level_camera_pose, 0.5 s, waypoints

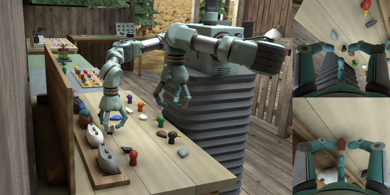R -131 487 1177, 0 100 0, 75 0 -66, 39, tips 0 -28 132, 23 14 133, -24 14 132. L 104 322 996, 0 100 0, -98 0 -19, 39, tips 0 28 132, 23 -14 132, -24 -14 133. Base. Camera 507, 1 28 96, 100 -4 0
R467622544500600500575500434039t500500500i500500500m500500500 L526580499500600500402500481039t500500500i500500500m500500500 B500500500

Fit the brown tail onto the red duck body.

R467626544500600500575500434039i500500499 L526580499500600500402500480039
